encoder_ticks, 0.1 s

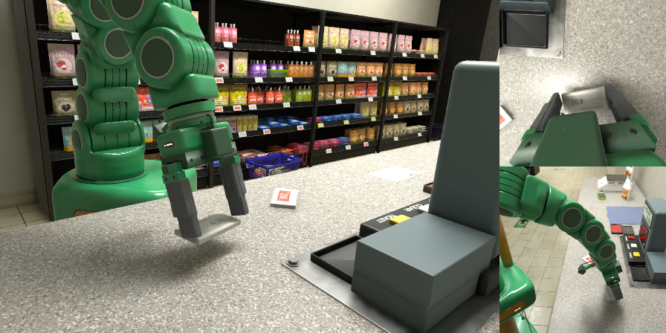R joints -49 4 23 29 -62 13 16, 481 369 55, 18 29 -94, 86 -51 0, 86. Camera 948 465 266, -95 -11 -28, -12 99 4
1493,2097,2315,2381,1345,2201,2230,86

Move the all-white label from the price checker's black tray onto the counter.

1568,2087,2342,2394,1316,2210,2145,72
